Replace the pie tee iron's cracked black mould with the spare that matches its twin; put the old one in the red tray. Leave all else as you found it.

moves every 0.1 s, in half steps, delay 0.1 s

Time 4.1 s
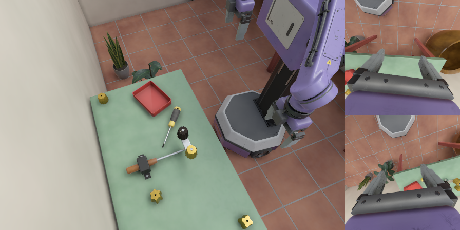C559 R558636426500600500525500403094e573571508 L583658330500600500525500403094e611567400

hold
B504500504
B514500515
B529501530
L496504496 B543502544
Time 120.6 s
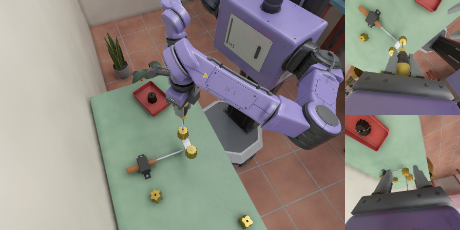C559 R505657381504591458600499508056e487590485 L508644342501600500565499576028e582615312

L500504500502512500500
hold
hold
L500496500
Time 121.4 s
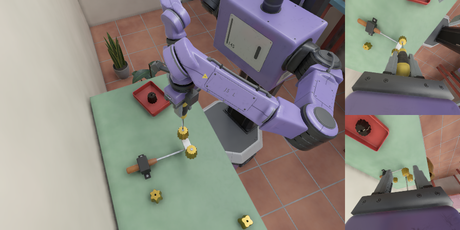C559 R505657381504591458600499508056e487590485 L508642342501600501572499570028e582614312

L502498500500370502500
L502500498500368500500
L502498500500370500500e519454511
L502498500500370500500
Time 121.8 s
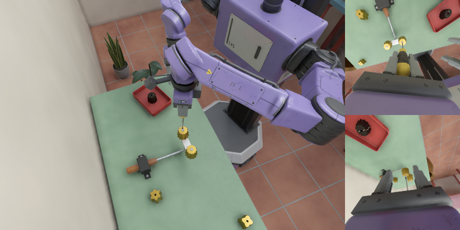C559 R506657381504591458600499508056e487590485 L509642342499600501500499600028e585607313

L500498502500370500500
L500498500500370500500e515454519
L500498502500370500500
L502498502498370500500
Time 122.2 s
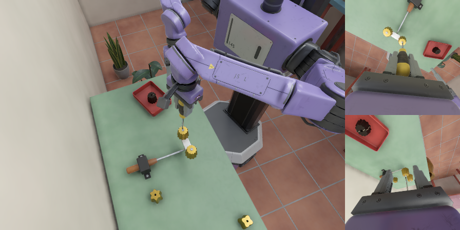C559 R506657381504591458600499508056e487590485 L509642342499600500426499567028e588598316

L502498502498368500500e512452529
L500498502500370500500
L500500500500370500500
L500500500500370500500e506454540
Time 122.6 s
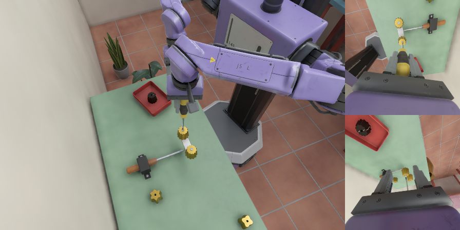C559 R506657381504591458600500508056e487590485 L509642342499600499401499490028e590589321

L500498500498368500500
L500498502500370500500e503458546
L498498502500370500500
L498498500500370502500e499464550
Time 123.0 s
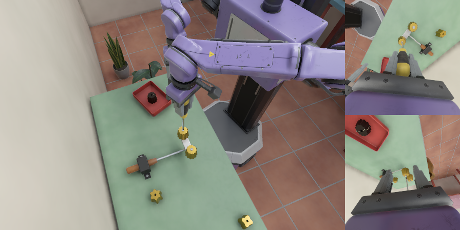C559 R506657381504591458600499508056e487590485 L509642342500600498441499419028e591581329

L498498500498368500500
L500498500498370500500
L500498500500370500500e493470558
L500498500500370502500
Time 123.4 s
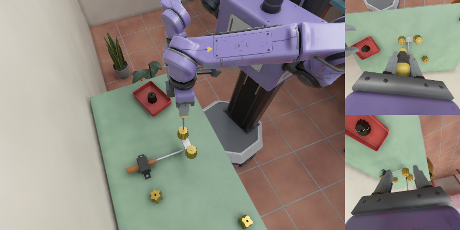C559 R506657381504591458600499508056e487590485 L508642342501600498520498402028e590574340

L500498498500370502500
L500500498500370500500e489480561
L500498500500370500500
L500500500500370500500
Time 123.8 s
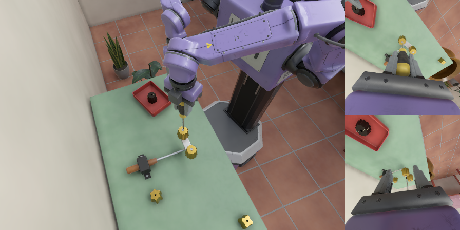C559 R506657381504591458600500508056e487590485 L508642342501600500586499449028e589569351

L500498498498370500500e487492559
L500498498498370500500
L500500500500376500500
L500502500500404502500
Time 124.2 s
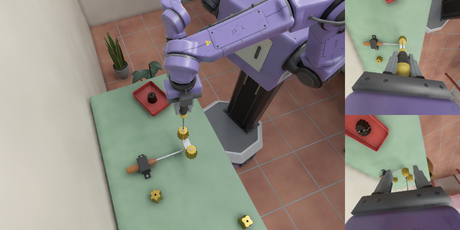C559 R506657381504591458600499508056e487590485 L508642342501600501598498520028e587568362

L502506500500438500500
L502510500498472500500
L502512500500498500500
L500510500500542500500
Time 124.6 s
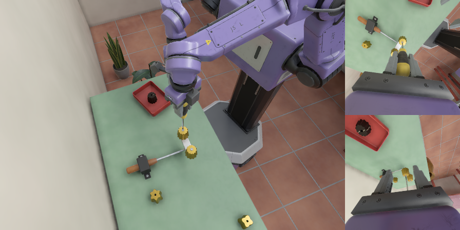C559 R506657381504591458600500508056e487590485 L508643342501600501571499570028e585568368

L500504500502586500500
L500504500502616498500
L500504500502626498500e514506433
L500504500502628498500
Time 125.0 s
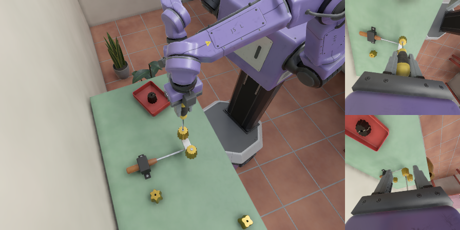C559 R506657382504591458600500508056e487590485 L508644342501600500590499544028e586568363

L502504500502626498500
L502504500502626498500
L502504500502626498500e510518435
L502504500500628498500
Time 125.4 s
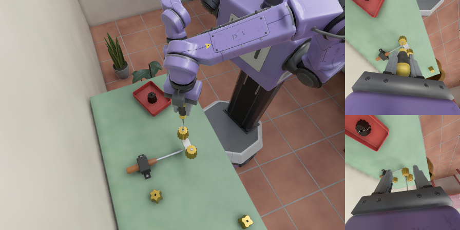C559 R506657381504591458600500508056e487590485 L508644342501600499591499458028e589569352

L502504500500628498500
L502504500500628498500e506530436
L502504498500626498500
L502504496500626498500
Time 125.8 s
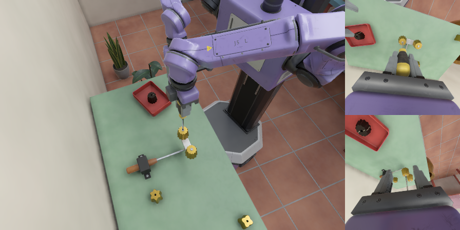C559 R506657381504591458600500508056e487590485 L508644343500600498532498405028e590573341

L502504496500626498500e503538442
L502504496500628498500
L502504496500628498500
L502504496500626500500e499544452
